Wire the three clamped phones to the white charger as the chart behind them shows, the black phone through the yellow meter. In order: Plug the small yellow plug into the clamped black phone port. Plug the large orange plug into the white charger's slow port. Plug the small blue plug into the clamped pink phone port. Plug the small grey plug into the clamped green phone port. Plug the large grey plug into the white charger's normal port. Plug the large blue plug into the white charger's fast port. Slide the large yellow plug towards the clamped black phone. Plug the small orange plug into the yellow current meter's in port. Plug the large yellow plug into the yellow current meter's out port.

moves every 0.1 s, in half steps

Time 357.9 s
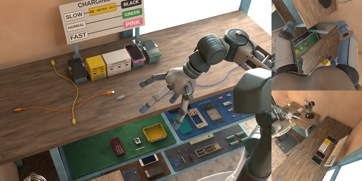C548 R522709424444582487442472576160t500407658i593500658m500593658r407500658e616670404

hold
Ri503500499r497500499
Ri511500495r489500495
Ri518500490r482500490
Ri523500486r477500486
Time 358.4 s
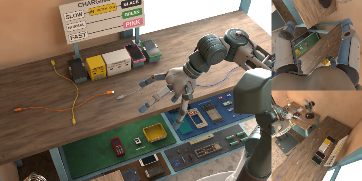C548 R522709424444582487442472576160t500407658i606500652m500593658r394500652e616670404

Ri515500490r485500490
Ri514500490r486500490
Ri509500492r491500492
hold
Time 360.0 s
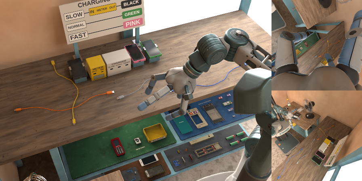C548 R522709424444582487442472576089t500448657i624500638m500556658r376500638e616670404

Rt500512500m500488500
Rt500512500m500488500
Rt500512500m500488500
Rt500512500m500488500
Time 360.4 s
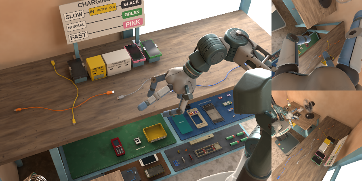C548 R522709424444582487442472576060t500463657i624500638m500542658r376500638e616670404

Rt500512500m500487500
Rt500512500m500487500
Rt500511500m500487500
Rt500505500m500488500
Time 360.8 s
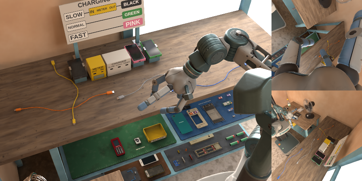C548 R522709424444582487442472576031t500477658i624500638m500527658r376500638e616670404

Rt500504500m500494500
Rm500498499
Rt500508497i498500502m500491496r502500502
Rt500501499i500500499m500498499r500500499
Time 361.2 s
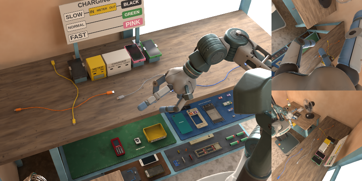C548 R522709424444582487442472576018t500483656i623500639m500520656r377500639e616670404

Rt500505498i498500502m500491497r502500502
Rt500496502i501500499m500502502r499500499
hold
hold
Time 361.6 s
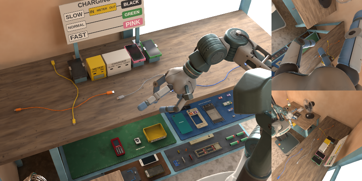C548 R522709424444582487442472576020t500480658i624500638m500519657r376500638e616670404

R500498500t500499500
R500488500e500488500
R500472500e500470500
R500456500e498458501
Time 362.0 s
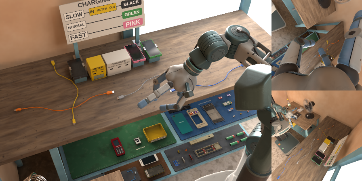C548 R522705424444582487442472576021t500480657i624500638m500520658r376500638e616667404

R500448500e497456503
R500448500e495456504
R500456500e500456500
R500472500e505460496
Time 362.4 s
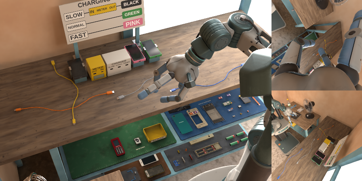C548 R522695424444582488442472576021t500480657i624500638m500520658r376500638e615658405

hold
hold
hold
hold
hold
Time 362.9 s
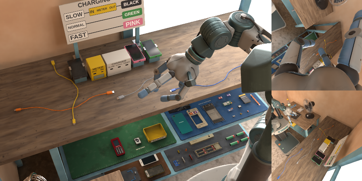C548 R522694424444582487442472576021t500480657i624500638m500520658r376500638e616655404

B502500500
B510500502
B522500506
B535500510
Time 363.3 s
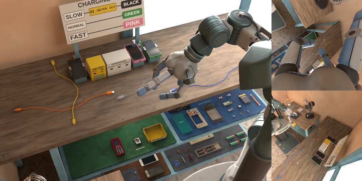C548 R521694427444582487441472576022t500480657i624500638m500520658r376500638e614655409

B546501512
B554501514
B560501515
B563501515
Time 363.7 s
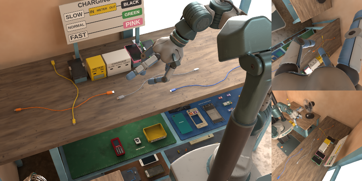C548 R511694446445582485438472573022t500480657i624500638m500520658r376500638e605655431

B562501516
B559501515
B553501513
B544500510
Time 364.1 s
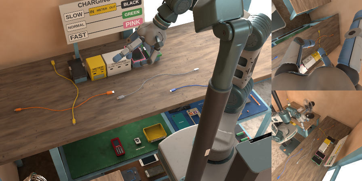C548 R499694466446582482435472570022t500480657i624500638m500520658r376500638e594655456

B533500507
B521500505
hold
hold
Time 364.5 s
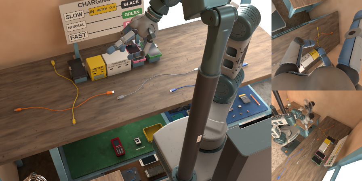C548 R494695474446582481434472569022t500480657i624500638m500520658r376500638e589655465

hold
hold
R496504501500502500500
R483514496497514497500
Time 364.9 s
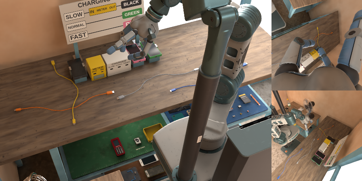C548 R494695474446582482434472570022t500480657i624500638m500520658r376500638e589655465

R465530494494530491500
R444550494491548488500
R432564491490562485500
R425572491491572482500
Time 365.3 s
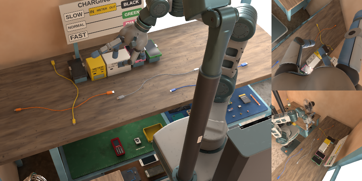C548 R484704473449586492456482588022t500480657i624500638m500520658r376500638e587656466

R421576491491576482500
R417578492491576482500
R416578490491576482500
R414578489489576483500
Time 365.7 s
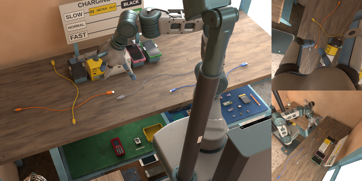C548 R467720471462592509506493600022t500480657i624500638m500520658r376500638e564656468

R414580489486574482500
R413580492483574483500
R413580493481574484500
R413580493479574485500e367562495
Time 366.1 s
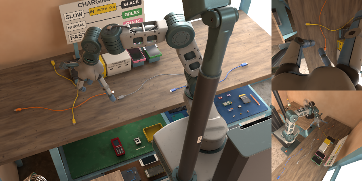C548 R450736470482598512555500583022t500480657i624500638m500520658r376500638e533663464

R413580493478572487500e372572503
R414580495478572487500
R416578495478570487500
R431574495480560488500
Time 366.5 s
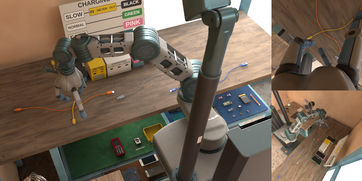C548 R433753468497600502590502544022t500480657i624500638m500520658r376500638e507679466

R450566494486548491500e424546515
R479552491490530496500e458516508
R502538488
R510520494
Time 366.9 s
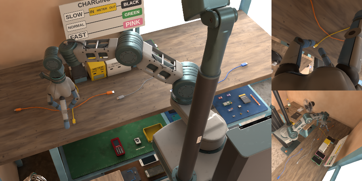C548 R427764465502600495598499522022t500480657i624500638m500520658r376500638e497685467

hold
hold
hold
hold
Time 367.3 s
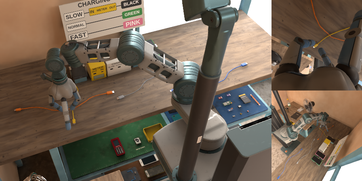C548 R428765465501600495597500522022t500480657i624500638m500520658r376500638e498685467

R508512493
R517526483
R523534476
R523534478
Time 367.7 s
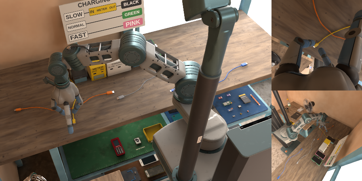C548 R431770462501600495597500522022t500480657i624500638m500520658r376500638e499684466

R517532483e503492490
R511528489
R506516493
hold
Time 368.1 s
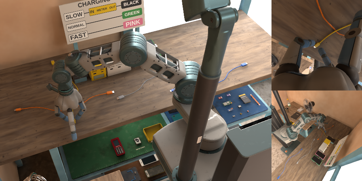C548 R433775460501600495597500523022t500480657i624500638m500520658r376500638e500683465

hold
hold
hold
R500502500
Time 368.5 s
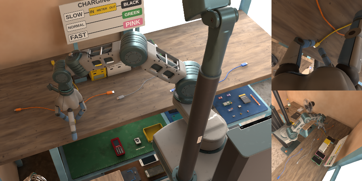C548 R434775460501600495597500522022t500480657i624500638m500520658r376500638e500683465

R500504500
R499504498
R500504500
R500504500
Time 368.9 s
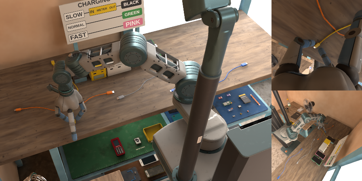C548 R433776460501600495597500522022t500480657i624500638m500520658r376500638e500684465

R500506500
R500506500
hold
R500504500
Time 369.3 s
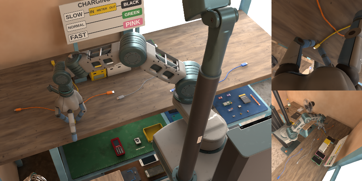C548 R433777460501600495597500522022t500480657i624500638m500520658r376500638e499684465

R500504500
R500506500
R500504500
R500504500
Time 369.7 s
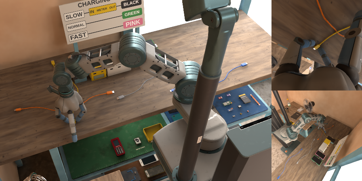C548 R433778460501600495597500522022t500480657i624500638m500520657r376500638e499685465

R500504500
R500506500
R500500500
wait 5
R500498500499502498500m500501500
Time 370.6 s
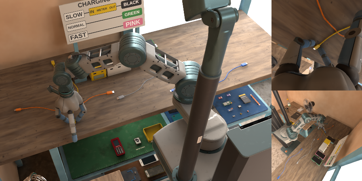C548 R433778460501600495597500522021t500480657i624500638m500520657r376500638e499685465

R500494500
R504496500500502500500
R506500500e506488498
R506502500
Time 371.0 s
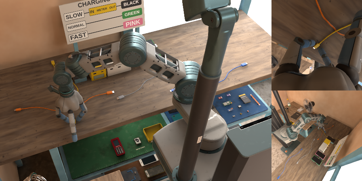C548 R434778460501600495598500521022t500480657i624500638m500521657r376500638e499684465

Rm500499500
hold
hold
hold
hold
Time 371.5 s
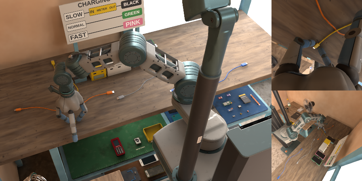C548 R434778460501600495598500521021t500480657i624500638m500520657r376500638e499683465

R500500500t500504500m500495500
hold
Rt500505500m500495500
Rt500505500m500495500
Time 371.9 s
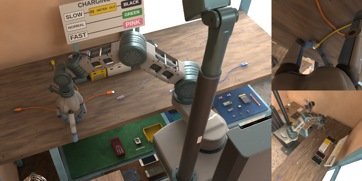C548 R434778460501600495598500521012t500484657i624500638m500515657r376500638e499683465

Rt500505500m500495500
Rt500505500m500495500
Rt500503500m500497500
Rt500505497i499500501m500492495r501500501
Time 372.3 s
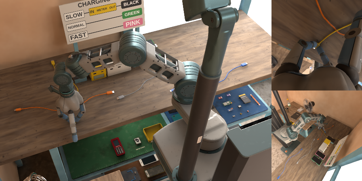C548 R434778460501600495598500521006t500488658i624500638m500513658r376500638e499683465

Ri498500502r502500502
Rt500506497i497500503m500490495r503500503
hold
Rt500504499i498500502m500494498r502500502
Rt500505498i498500502m500493497r502500502
Rt500506497m500491496
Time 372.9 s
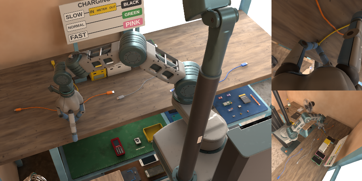C548 R434777460501600495598500521000t500492656i620500642m500507656r380500642e499683465

Rt500502501i503500497m500504502r497500497
Rr496500496
Rt500501500m500499500
Rt500512492i499500500m500479488r501500500
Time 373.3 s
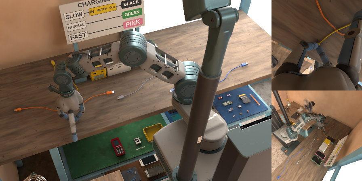C548 R434777460501600495598500521000t500493657i623500639m500509657r376500639e499683465

Rt500522484i496500504m500464473r505500504
Rt500526479i493500506m500460464r507500506
Ri493500505m500461465r507500505
Ri493500505r507500505
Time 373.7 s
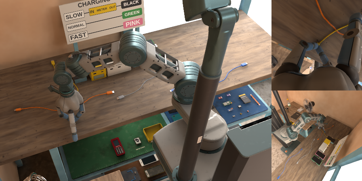C548 R434777460501600495598500521000t500494656i616500645m500506656r384500645e499683465

Rt500526480i493500505r507500505
Ri493500505r507500505
Ri493500505r507500505
Ri493500505r507500504
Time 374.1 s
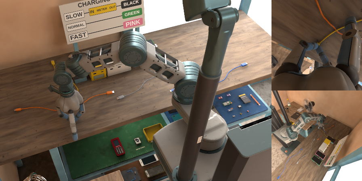C548 R434777460501600495598500521000t500494656i608500650m500506656r392500650e499683465

Ri493500504r507500504
Rr508500504
Ri498500501r507500504
Ri497500501
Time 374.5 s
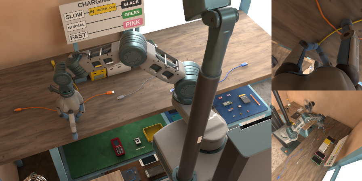C548 R434777460501600495598500521000t500494656i603500654m500506656r400500655e499683465

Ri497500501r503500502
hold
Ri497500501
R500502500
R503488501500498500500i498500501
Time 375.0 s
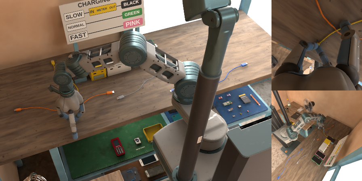C548 R434777460501600495598500521000t500494655i598500655m500507656r402500656e499683465

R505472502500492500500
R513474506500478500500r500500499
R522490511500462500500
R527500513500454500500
